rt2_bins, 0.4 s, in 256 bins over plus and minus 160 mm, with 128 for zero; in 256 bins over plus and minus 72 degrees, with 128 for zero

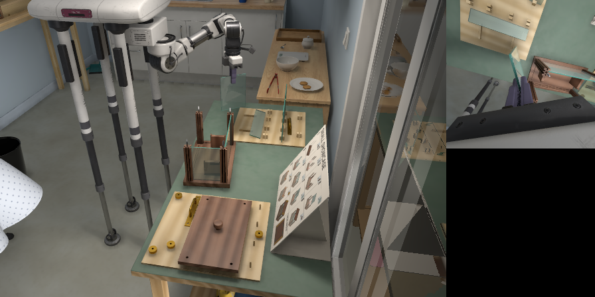R 586 -72 302, 0 0 -100, 52 -85 1, 3. Base. Camera 873 -1618 965, -18 82 -55, 98 20 -1

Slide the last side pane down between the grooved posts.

0 92 73 151 128 128 96 254 128 128 128
